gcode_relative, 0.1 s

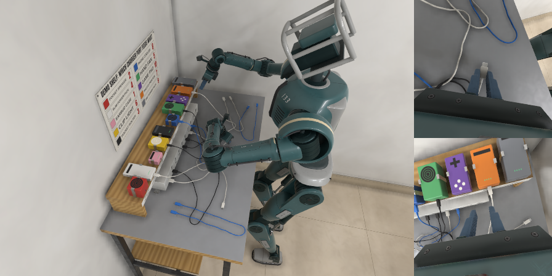R 536 -328 209, 42 -1 -91, -1 -100 1, 28. L 348 -102 38, -25 -43 -87, -86 52 -1, 15. Base. Camera 217 894 1060, 17 -69 -71, -97 -23 -1

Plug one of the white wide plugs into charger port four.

T2 G91 G1 X4.7 Y8.5 Z16.4 A-0.1 B-0.2 C6.4 S0.3
